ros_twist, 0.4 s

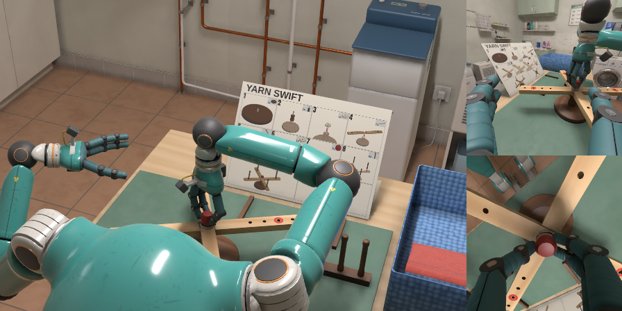R 391 25 148, 0 0 -100, 54 84 0, 21, tips 0 -19 145, 12 20 146, -12 19 146. L 428 267 231, 43 -90 -7, -90 -43 0, 126, tips 0 75 145, 12 -74 147, -12 -74 147. Base. Camera -822 -457 1225, 78 27 -57, 34 -94 2

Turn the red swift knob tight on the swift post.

right_twist: {linear: {x: -0.005, y: 0.005, z: -0.001}, angular: {x: 0.00, y: 0.02, z: -2.05}}
right_gripper: {position: 0.006}
right_thumb: {thumb_x: 0.000, thumb_y: 0.013, thumb_z: -0.010}
right_index: {index_x: 0.000, index_y: -0.011, index_z: -0.005}
right_middle: {middle_x: 0.000, middle_y: -0.008, middle_z: -0.007}
left_twist: {linear: {x: 0.000, y: 0.000, z: 0.000}, angular: {x: 0.00, y: 0.00, z: 0.00}}
left_gripper: {position: 0.126}
left_thumb: {thumb_x: 0.000, thumb_y: 0.000, thumb_z: 0.000}
left_index: {index_x: 0.000, index_y: 0.000, index_z: 0.000}
left_middle: {middle_x: 0.000, middle_y: 0.000, middle_z: 0.000}
cmd_vel: {linear: {x: 0.000, y: 0.000}, angular: {z: 0.000}}
